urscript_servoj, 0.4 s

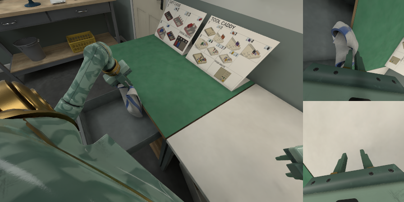R joints 62 55 -70 113 83 -100 -52, 485 -272 876, 28 -6 -96, -64 -75 -14, 40. L joints 5 35 23 125 99 -131 125, 406 402 923, 39 -15 -91, 85 -31 42, 8. Torso joints 321. Base. Head 38 52. Camera 132 46 1349, 48 38 -79, 62 -79 0
servoj([1.0850, 0.9524, -1.2150, 1.9790, 1.4484, -1.7397, -0.8995]) # right
rq_move(161) # right
servoj([0.0878, 0.6169, 0.4093, 2.1735, 1.7284, -2.2864, 2.1888]) # left
rq_move(236) # left
set_torso([0.321])
set_base([0.000, 0.000, 0.0000])
set_head([0.6648, 0.9072])

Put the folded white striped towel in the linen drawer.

servoj([1.0855, 0.9523, -1.2149, 1.9800, 1.4492, -1.7407, -0.8985]) # right
servoj([0.0699, 0.5386, 0.3943, 2.1340, 1.6216, -2.2798, 2.1035]) # left
rq_move(244) # left
set_base([0.000, 0.000, 0.0002])
set_head([0.6638, 0.9072])
